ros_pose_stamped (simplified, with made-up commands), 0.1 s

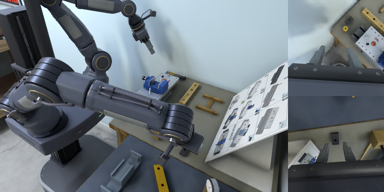R 633 -7 37, 3 50 -87, -100 6 0, 35. L 272 369 150, 39 31 -86, 62 -78 0, 58. Base. Camera 729 -433 547, -42 68 -60, 84 54 2
right_pose: {position: {x: 0.6333, y: -0.0072, z: 0.0375}, orientation: {x: -0.660, y: 0.705, z: 0.178, w: 0.188}}
right_gripper: {position: 0.0353}
left_pose: {position: {x: 0.2722, y: 0.3695, z: 0.1499}, orientation: {x: -0.912, y: -0.317, z: -0.246, w: 0.085}}
left_gripper: {position: 0.0578}
base: {forward: 0.0000, left: 0.0000, turn_left: 0.000}

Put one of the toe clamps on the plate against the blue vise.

right_pose: {position: {x: 0.6336, y: -0.0079, z: 0.0226}, orientation: {x: -0.657, y: 0.708, z: 0.177, w: 0.188}}
base: {forward: -0.0002, left: -0.0001, turn_left: 0.000}
